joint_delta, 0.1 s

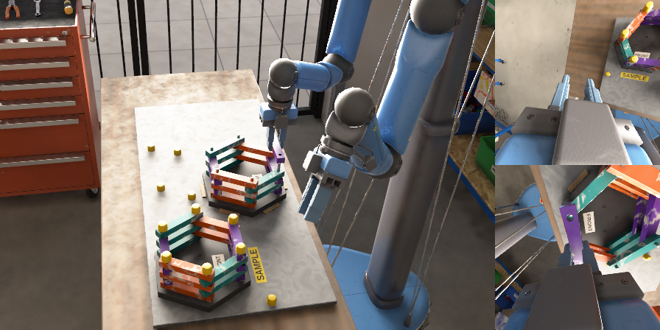R joints -41 5 112 0 -114 -49, 365 30 1037, 3 3 -100, 100 0 3, 21. L joints 41 15 132 0 -114 -45, 424 516 1228, 41 36 -84, 1 -92 -39, 32. Torso joints 844. Base. Camera 744 1328 2020, -18 -76 -62, -98 19 4

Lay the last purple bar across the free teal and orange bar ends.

R501501492501501500479 B500500500
